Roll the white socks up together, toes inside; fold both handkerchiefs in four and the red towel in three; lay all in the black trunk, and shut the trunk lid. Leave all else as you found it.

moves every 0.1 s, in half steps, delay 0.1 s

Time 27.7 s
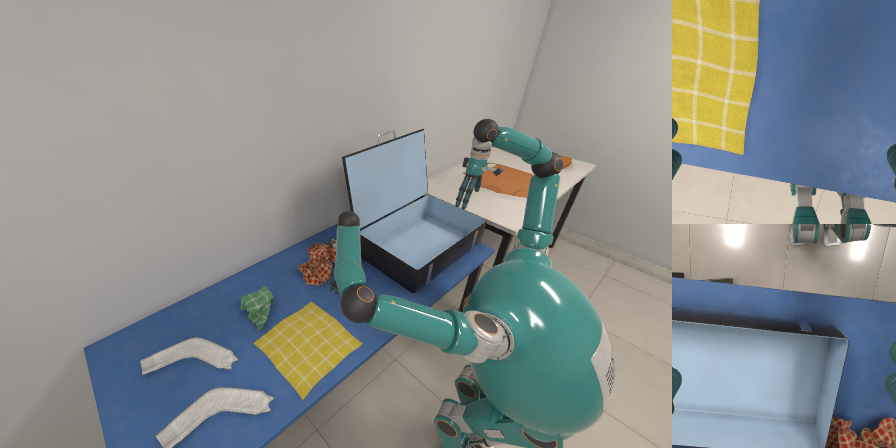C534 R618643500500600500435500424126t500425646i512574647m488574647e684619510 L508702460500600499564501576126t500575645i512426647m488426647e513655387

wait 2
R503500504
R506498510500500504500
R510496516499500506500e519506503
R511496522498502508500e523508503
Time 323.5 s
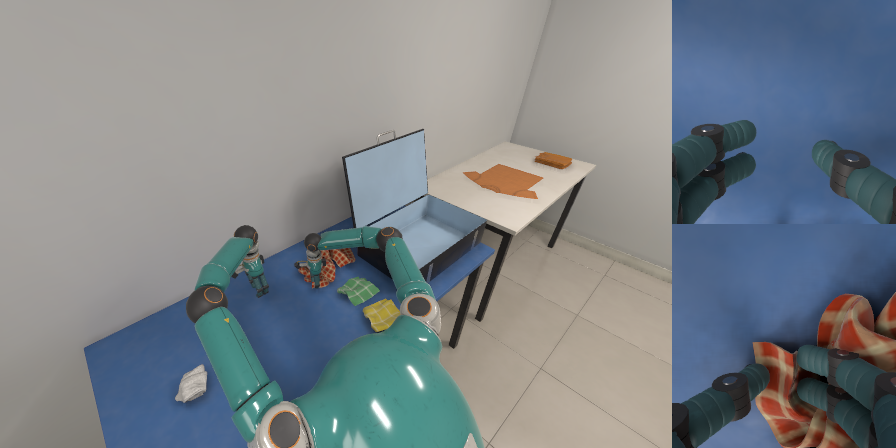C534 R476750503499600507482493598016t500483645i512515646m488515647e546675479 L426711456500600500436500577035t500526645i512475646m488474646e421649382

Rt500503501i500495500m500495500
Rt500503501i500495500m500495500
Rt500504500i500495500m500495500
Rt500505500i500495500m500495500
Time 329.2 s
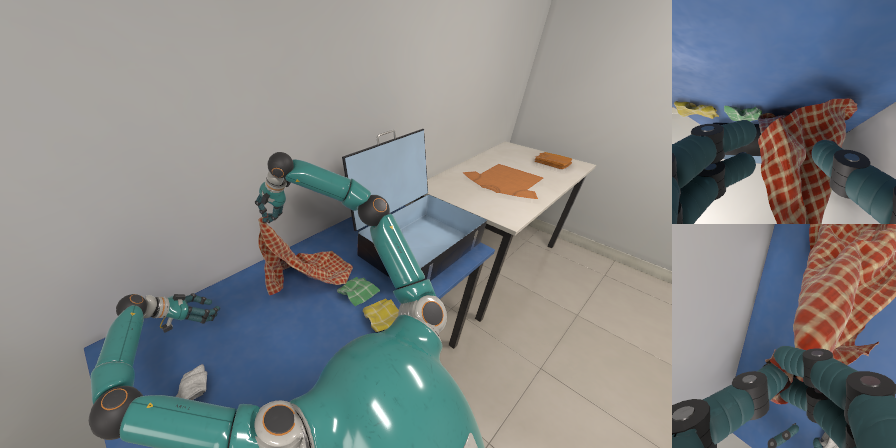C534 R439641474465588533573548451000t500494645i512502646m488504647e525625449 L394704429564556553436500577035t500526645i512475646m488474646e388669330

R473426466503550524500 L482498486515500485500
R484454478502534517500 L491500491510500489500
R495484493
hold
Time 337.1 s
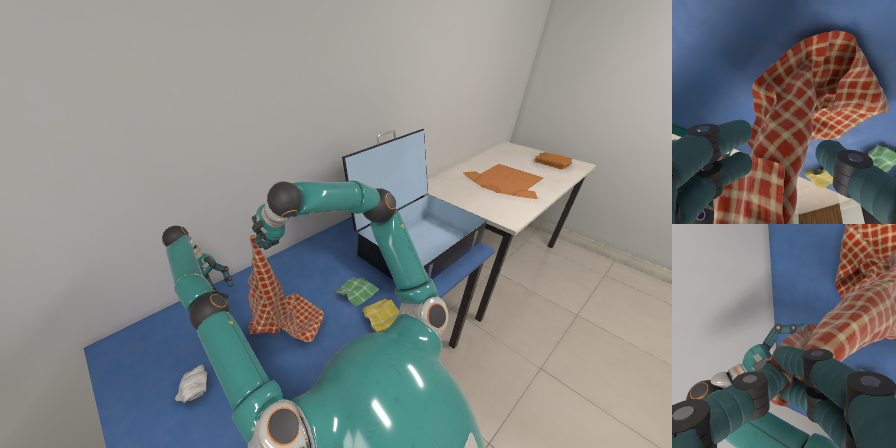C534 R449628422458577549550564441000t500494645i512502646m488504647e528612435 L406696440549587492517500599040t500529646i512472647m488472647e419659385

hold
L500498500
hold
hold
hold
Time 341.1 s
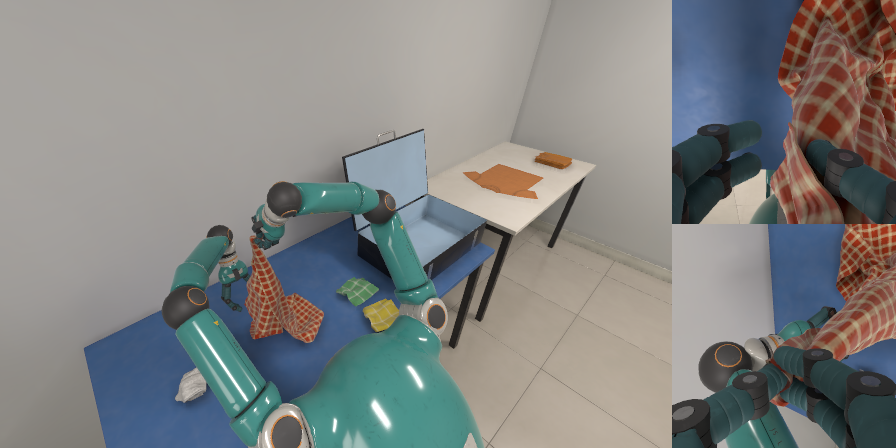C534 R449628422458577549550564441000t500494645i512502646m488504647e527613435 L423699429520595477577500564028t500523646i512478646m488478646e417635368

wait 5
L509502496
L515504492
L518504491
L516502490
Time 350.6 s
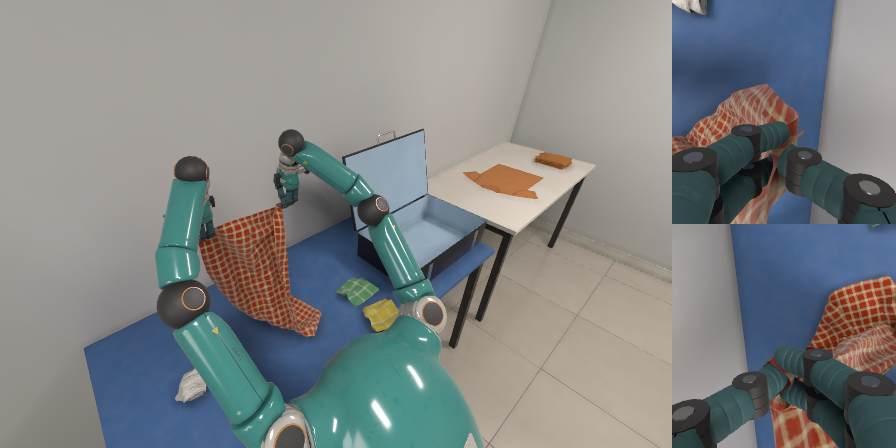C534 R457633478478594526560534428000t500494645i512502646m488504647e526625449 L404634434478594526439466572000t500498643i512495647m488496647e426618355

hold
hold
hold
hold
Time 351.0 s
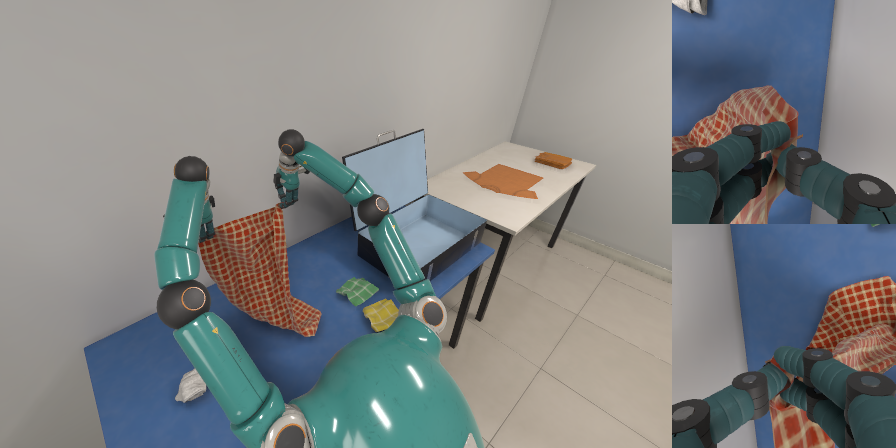C534 R457633478478594526560534428000t500494645i512502646m488504647e526625449 L404634433478594526439466572000t500498643i512496647m488496647e426618355

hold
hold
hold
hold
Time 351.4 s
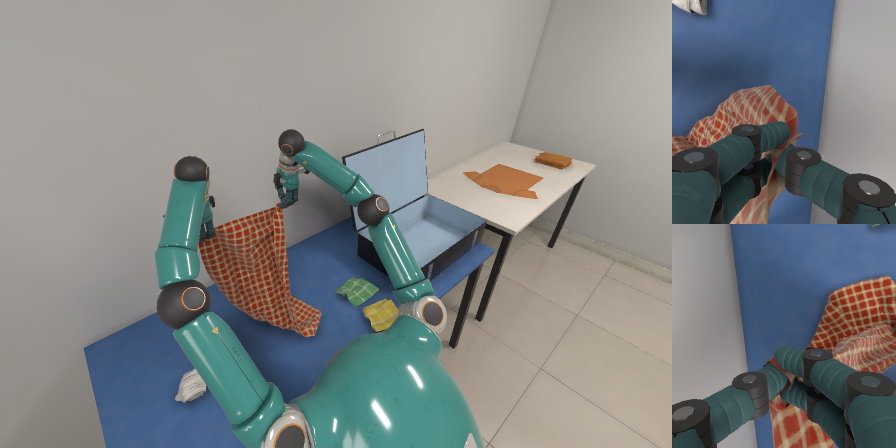C534 R457633478478594526560534428000t500494645i512502646m488504647e526625449 L404634433478594526439466572000t500498643i512496647m488496647e426618355

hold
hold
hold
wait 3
Li500526483
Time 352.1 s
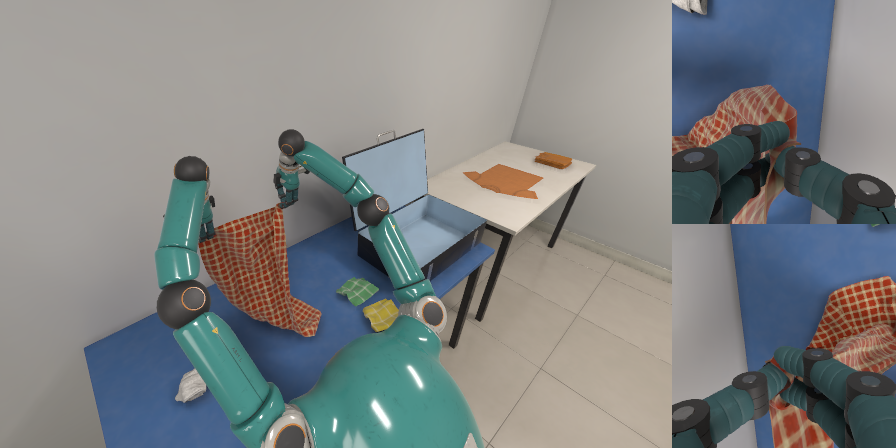C534 R457633478478594526560534428000t500494645i512502646m488504647e526625449 L404634433478594526439466572000t500497643i512495648m488496647e426618355

hold
hold
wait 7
R491472513512500511500 L490472511512500511500
R481444524526500520500 L480444521526500520500e502494492
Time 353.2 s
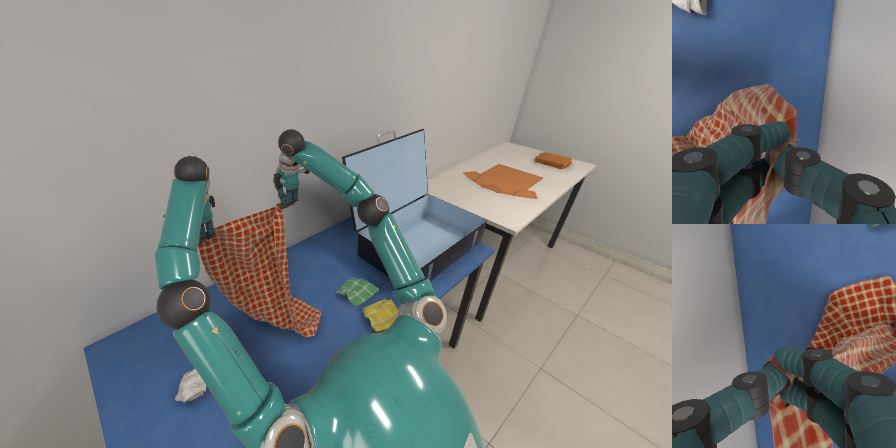C534 R456633478477594527560535428000t500494645i512502646m488504647e526625449 L403633434477594527440465571000t500497643i512495647m488496647e426618355

R480430526530500525500 L478430525530500525500e497498492
R479434527530500525500 L475434526530500525500t500474480e492502494
R479434532530500525500 L475434526530500525500e492502494
R478436529530500525500 L475436526529500526500e488506496
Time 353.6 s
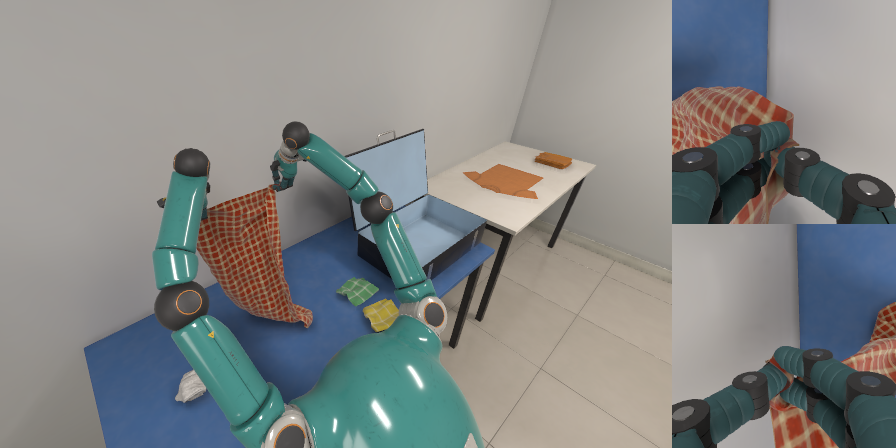C534 R451616486460578548550563440000t500494645i512502646m488504647e528621446 L397617440460578548449437559000t500497642i512495647m488495648e426617353

R479434527532500526500 L477434526529500526500e490508497
R479434527531500527500 L477434526530500525500e488510501
R478436529529500526500e505504507 L474436527530500525500e487514504
R477436531530500525500 L474436527532500526500e484514505
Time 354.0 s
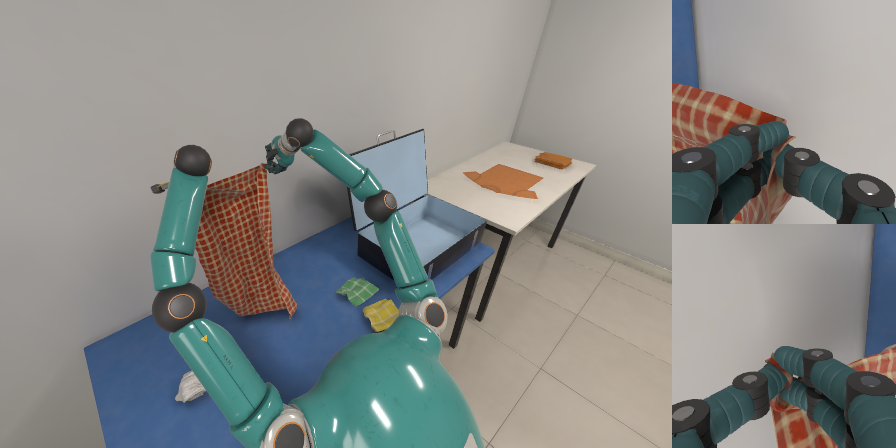C534 R446603491448559562538581455000t500494644i512502646m488504647e531619446 L393604446448560561461420546000t500496642i512494647m488495648e424618354

R477438531530500525500 L474436527532500526500t500475481e486516506
R479440527528500524500 L476440524528500524500e490512506
R489462517519500516500 L485462515517500515500e495508504
R496486507
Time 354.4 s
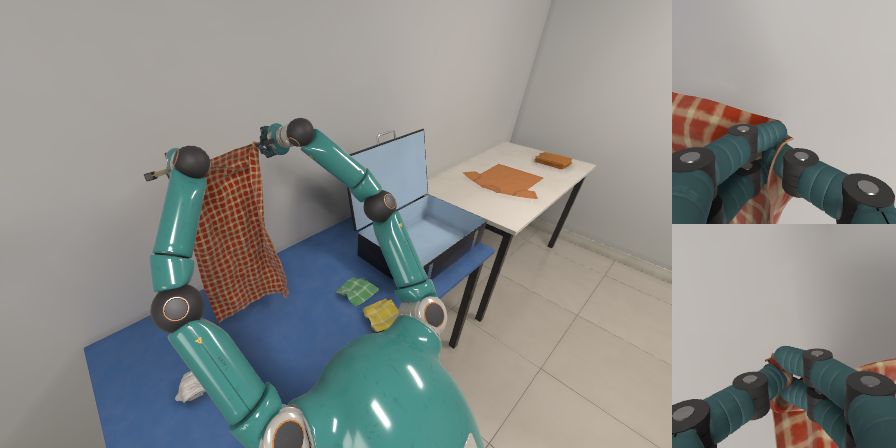C534 R442590497440536571523593472000t500494644i512502647m488504647e530620446 L387591451440536571477407528000t500495642i512494647m488495648e422621356

hold
hold
Lt500476482
hold
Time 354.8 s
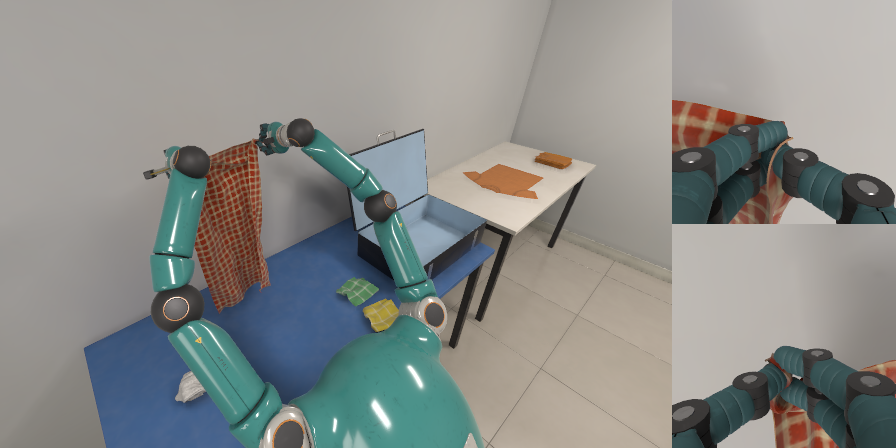C534 R441589498439534572522594474000t500494644i512502647m488504647e531620447 L387590452439535572478406527000t500495641i512494648m488495648e422621356

hold
hold
hold
hold
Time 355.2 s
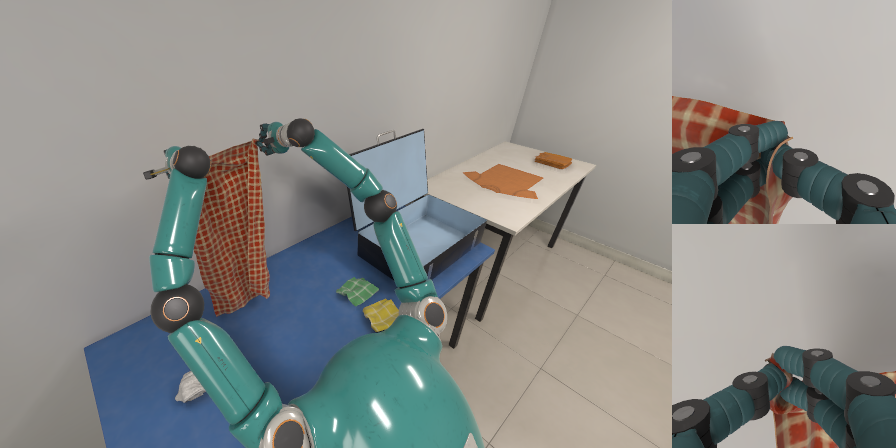C534 R441589498439534572522594474000t500494644i512502647m488504647e531620447 L387590452440535572478406527000t500495641i512494648m488495648e422621356

hold
hold
R500500500
hold
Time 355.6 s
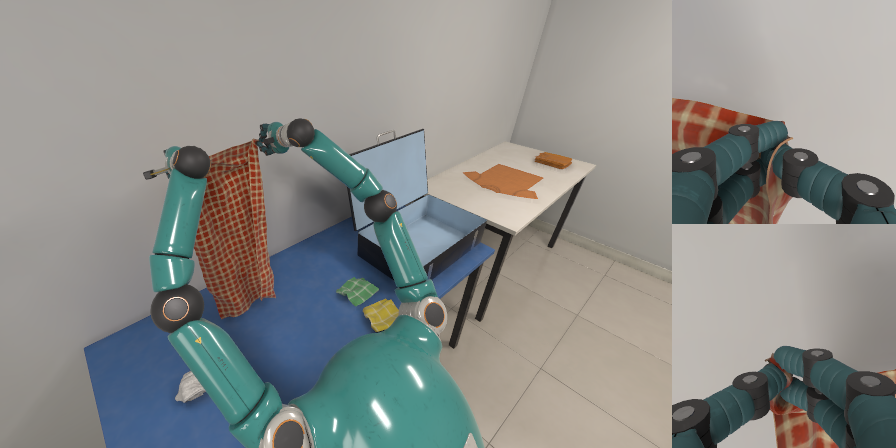C534 R441589498439534572522594474000t500494644i512502647m488504647e531620447 L387590452440535572478406527000t500495641i512494648m488495648e422621356

hold
hold
hold
hold
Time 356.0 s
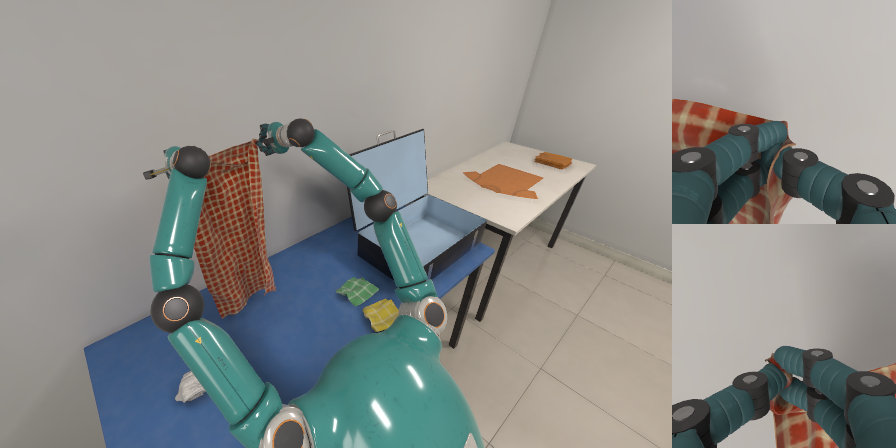C534 R441589498439534572522594474000t500494644i512502647m488504647e531620447 L387590452440535572478406527000t500495641i512494648m488495648e422621356

hold
hold
hold
hold
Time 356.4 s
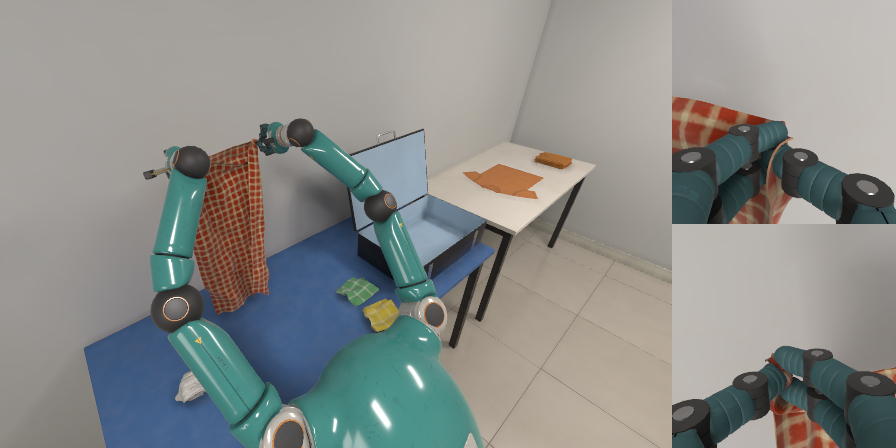C534 R441589498439534572522594474000t500494644i512502647m488504647e531620447 L387590452440535572478406527000t500495641i512494648m488495648e422621356

hold
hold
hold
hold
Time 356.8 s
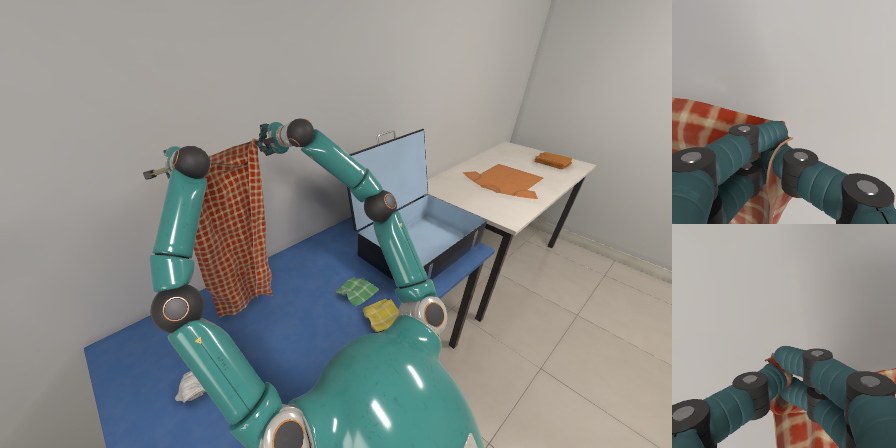C534 R441589498439534572522594474000t500494644i512502647m488504647e531620447 L387590452440535572478406527000t500495641i512494648m488495648e422621356

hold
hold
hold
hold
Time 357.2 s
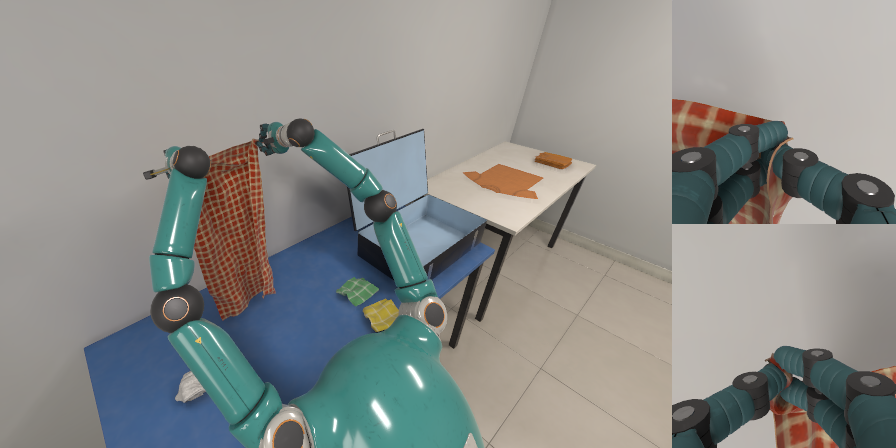C534 R441589498439534572522594474000t500494644i512502647m488504647e531620447 L387590452440535572478406527000t500495641i512494648m488495648e422621356

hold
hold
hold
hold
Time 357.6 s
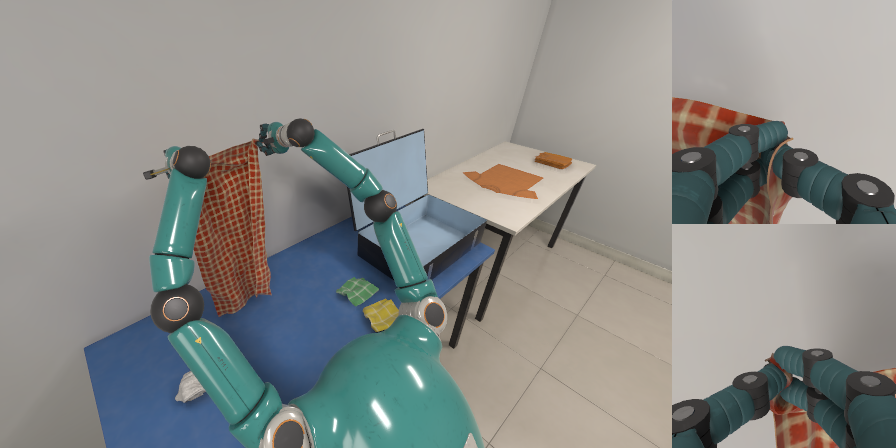C534 R441589498439534572522594474000t500494644i512502647m488504647e531620447 L387590452440535572478406527000t500495641i512494648m488495648e422621356

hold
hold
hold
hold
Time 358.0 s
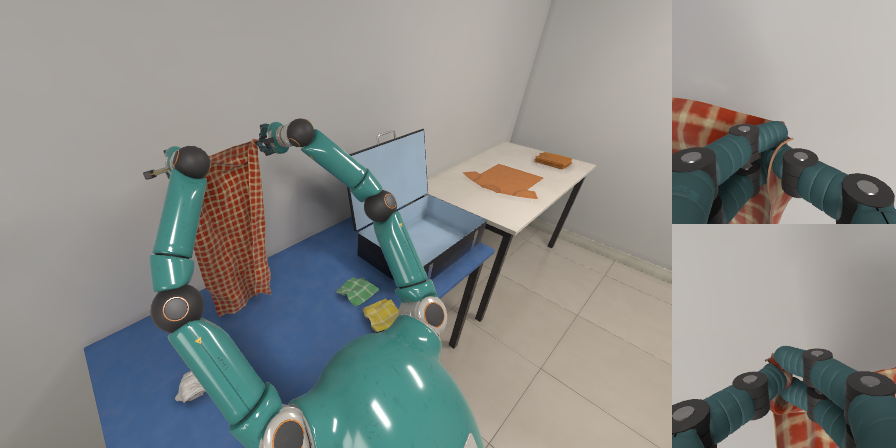C534 R441589498439534572522594474000t500494644i512502647m488504647e531620447 L387590452440535572478406527000t500495641i512494648m488495648e422621356

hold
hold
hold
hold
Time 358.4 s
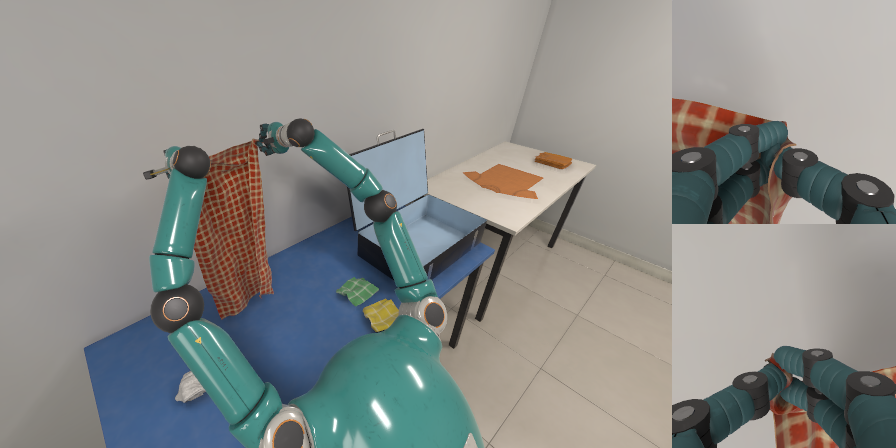C534 R441589498439534572522594474000t500494644i512502647m488504647e531620447 L387590452440535572478406527000t500495641i512494648m488495648e422621356

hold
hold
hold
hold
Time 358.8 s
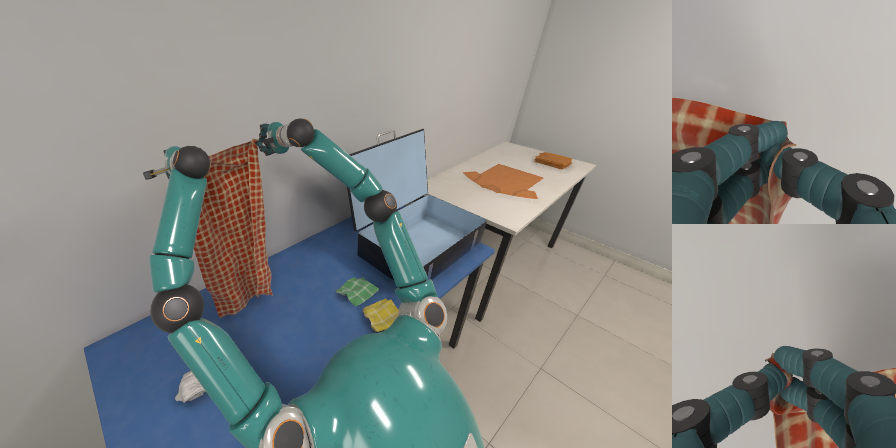C534 R441589498439534572522594474000t500494644i512502647m488504647e531620447 L387590452440535572478406527000t500495641i512494648m488495648e422621356

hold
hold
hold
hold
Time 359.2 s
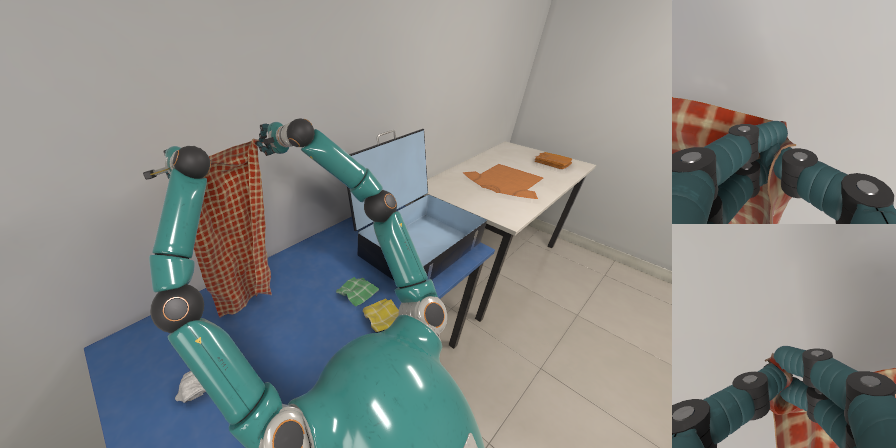C534 R441589498439534572522594474000t500494644i512502647m488504647e531620447 L387590452440535572478406527000t500495641i512494648m488495648e422621356

R500500500517490480500
R500500500534482461500
R500500500538478452500e495506502
R500500500539476451500
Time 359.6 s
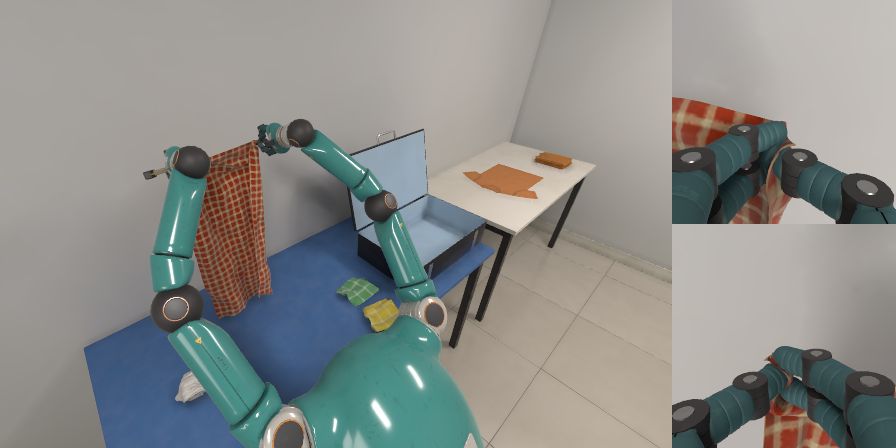C534 R441589498440534572541591491000t500494644i512501646m488504647e531620447 L387590452440535572478406527000t500494641i512494648m488494648e422621356

R499502502541476451500
R500498500540478453500
R501498498540478453500 Lt500477483
R499500497541476451500
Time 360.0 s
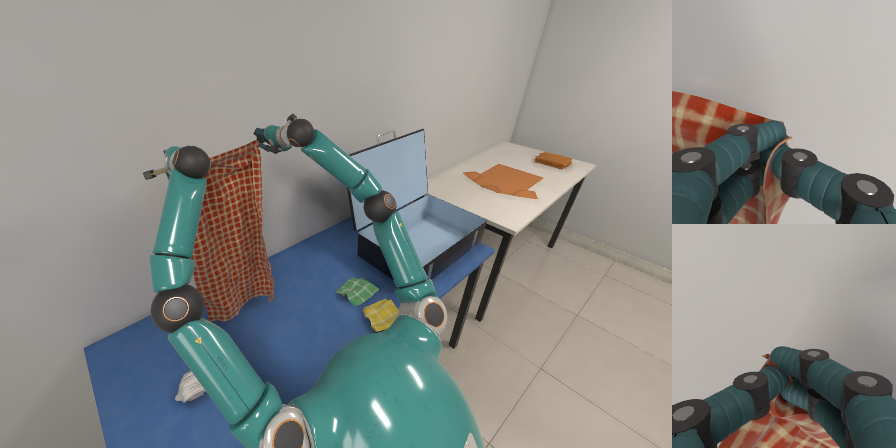C534 R441589497440534572571564529000t500495644i512499646m488505647e530620447 L387590452440535572478406527000t500494641i512493648m488494648e422621356

R499500502539476451500
R501500503539476451500i500478485
R500500500541476451500
R501500498541478451500e497506505
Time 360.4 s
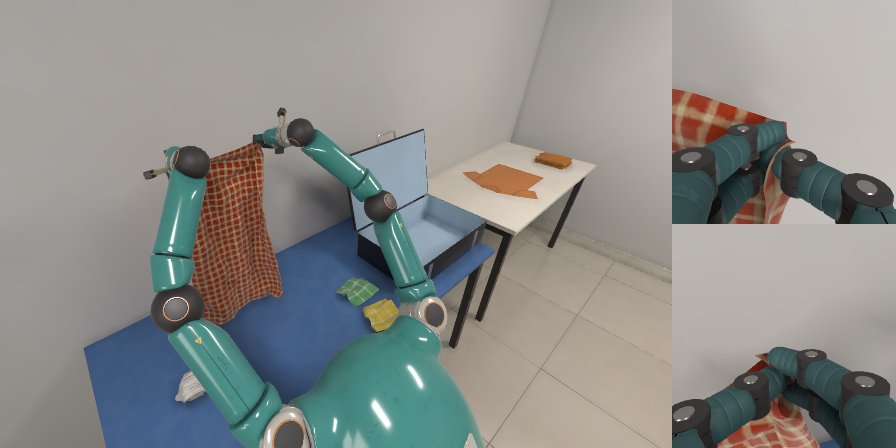C534 R441589498439534572579523556000t500495644i512498645m488505648e531620447 L387590452440535572478406527000t500494641i512493648m488495648e422621356

R500500500541478451500
R499502502537478454500
R500500500524486472500
hold
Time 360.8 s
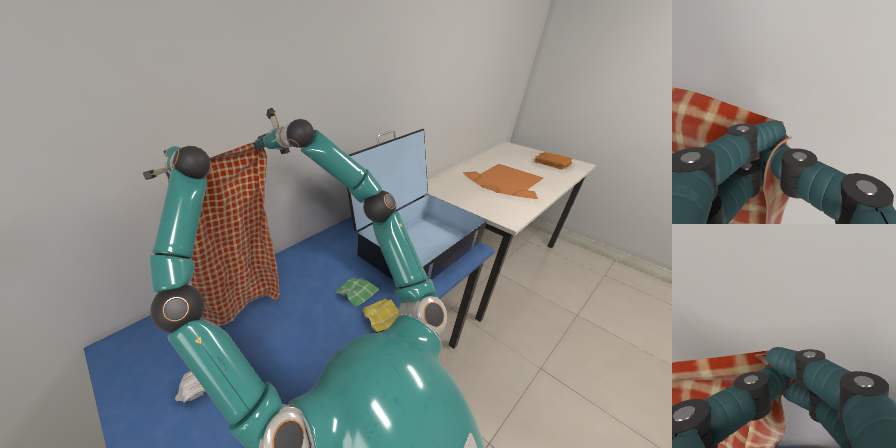C534 R441590498439534572572486568000t500495644i512497645m488506648e530621447 L387590452439535572478406527000t500494641i512493648m488495648e422621356

R502500501501500498500
hold
hold
hold
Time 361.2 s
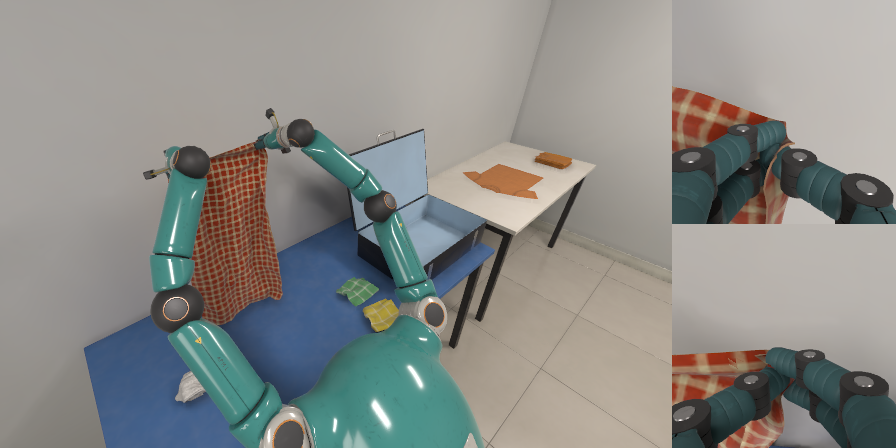C534 R441590498440534572572484568000t500495644i512497645m488506648e530620447 L387590452440535572478406527000t500494641i512493648m488495648e422621356

hold
hold
hold
Lm500530482
hold
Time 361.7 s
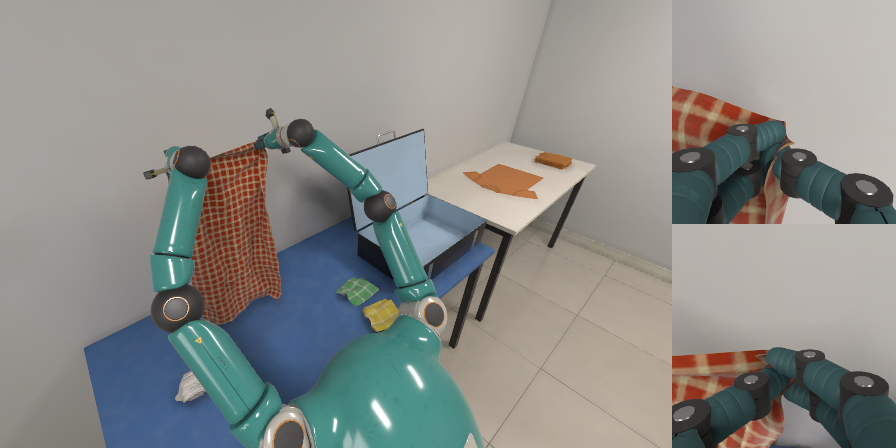C534 R441589498440534572572484568000t500495644i512497645m488506648e530620447 L387590452439535572478406527000t500494641i512493648m488495648e422621356

R500500500
hold
hold
hold
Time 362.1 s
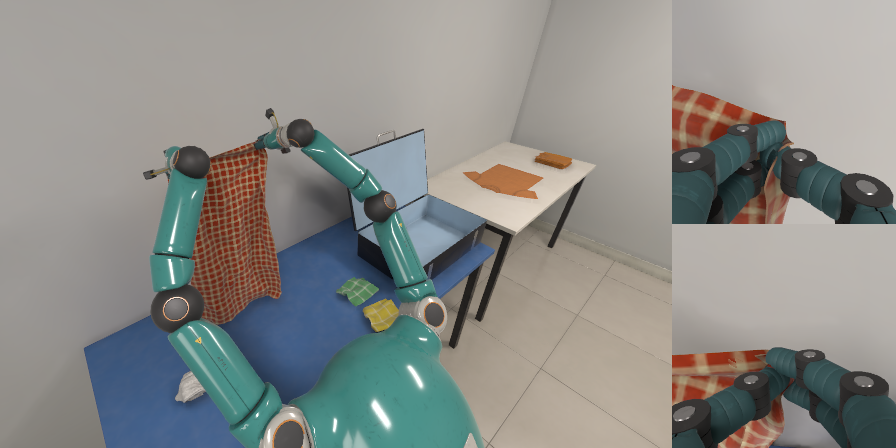C534 R441590498440534572572484568000t500495644i512497645m488506648e530620447 L387590452439535572478406527000t500494641i512493648m488495648e422621356

hold
hold
hold
hold
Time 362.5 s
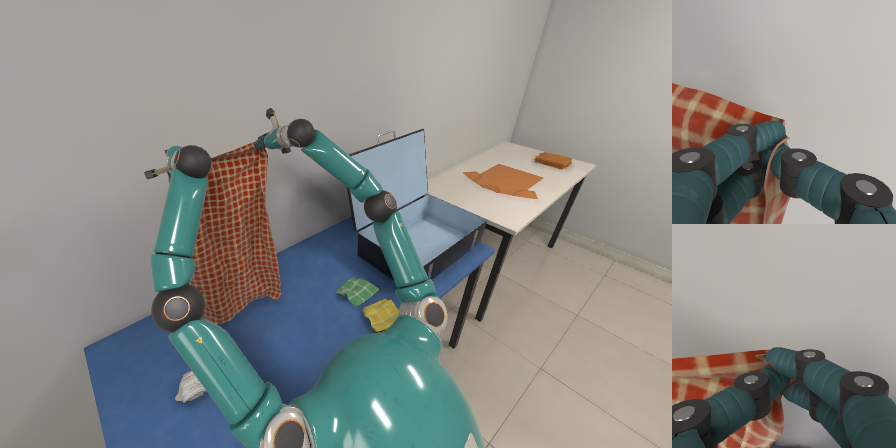C534 R442589498440534572572484568000t500495644i512497645m488506648e530620447 L388590452439535572478406527000t500494641i512492648m488496648e422621356

hold
hold
hold
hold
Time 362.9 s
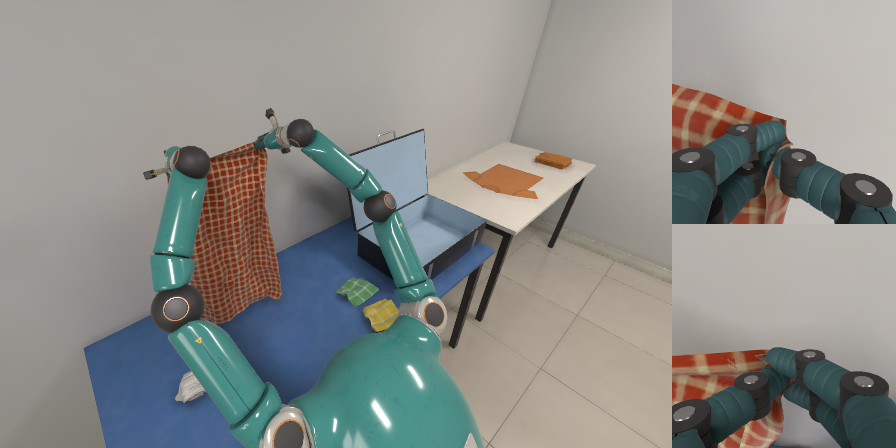C534 R441589498440534572572484568000t500495644i512497645m488506648e530620447 L387590452439535572478406527000t500494641i512493648m488496648e422621356

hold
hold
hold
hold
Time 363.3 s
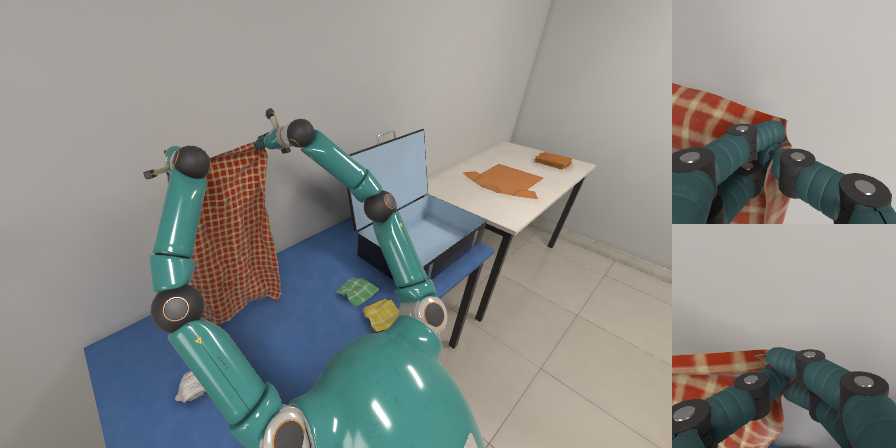C534 R442589498440534572572484568000t500495644i512497645m488506648e530620447 L387590452440535572478406526000t500493640i512492648m488496648e422621356

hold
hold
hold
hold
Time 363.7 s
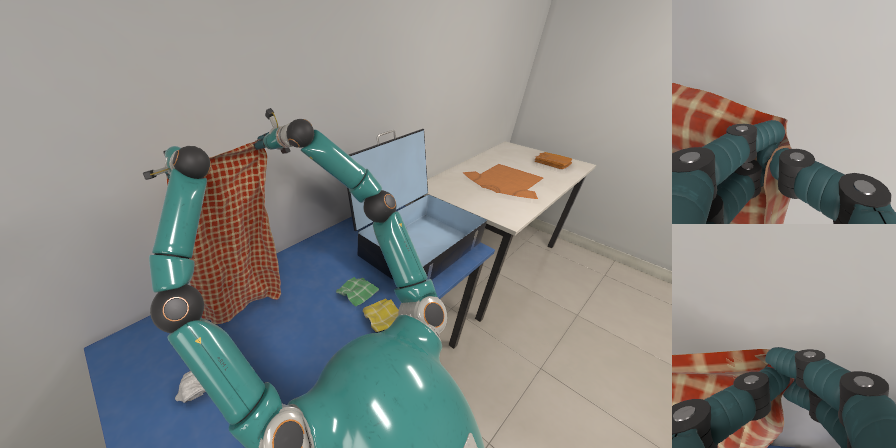C534 R441589498440534572572484568000t500495644i512497645m488506648e530620447 L387590452439535572477406526000t500493640i512492649m488496648e422621356

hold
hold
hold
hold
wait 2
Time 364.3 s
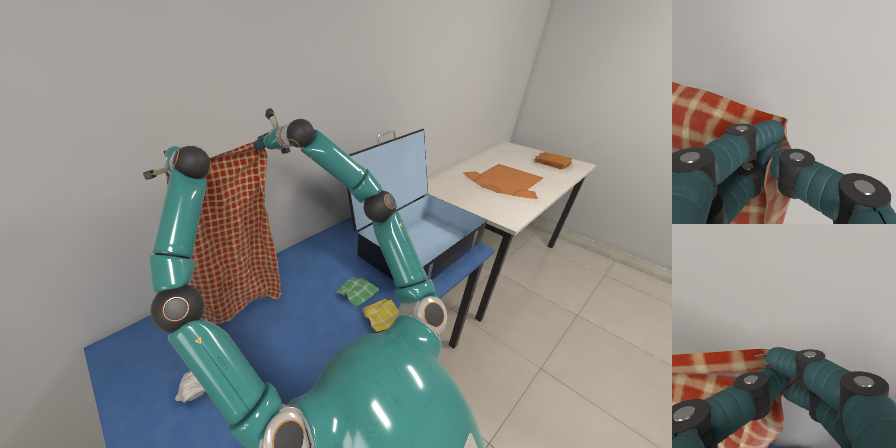C534 R441589498440534572572484568000t500495644i512497645m488506648e530620447 L387590452439535572478406526000t500493640i512492649m488496648e422621356

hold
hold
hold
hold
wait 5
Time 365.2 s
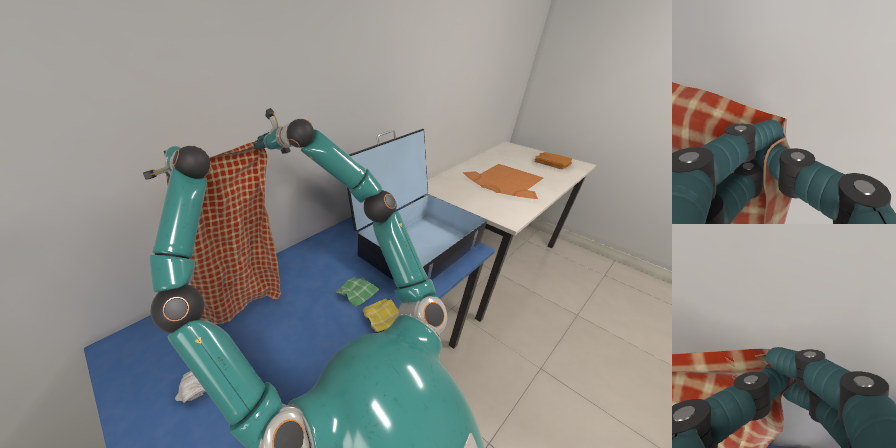C534 R441589498440534572572484568000t500495644i512497645m488506648e530620447 L387590452439535572478406527000t500492640i512491649m488496648e422621356

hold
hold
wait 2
R506512492501492485500 L506512492494500495500t500480485
R513524484502486470500 L513524484488500489500
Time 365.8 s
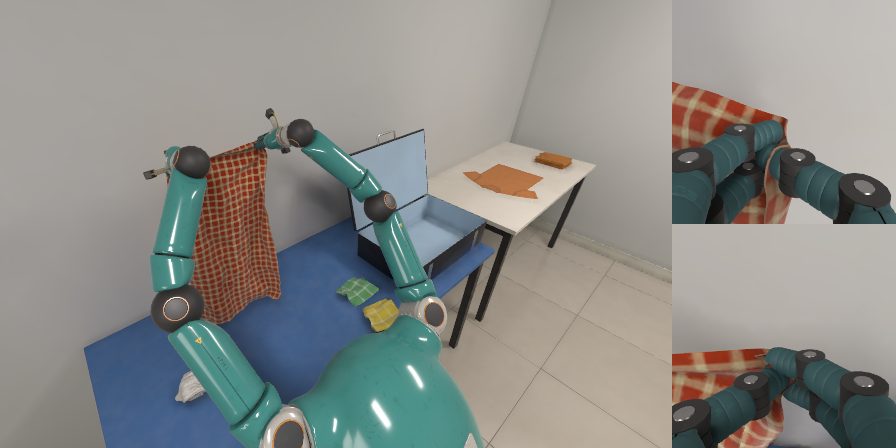C534 R441590497440535572571483568000t500495644i512497645m488506648e531620447 L387590451440535571477406527000t500492640i512491649m488496648e422621356

R518530482502484465500 L516530479484500487500
R517530480503486463500 L516530479484500487500
R517530480503486463500 L516530481484500487500
R516530479502484465500 L517530480484500487500
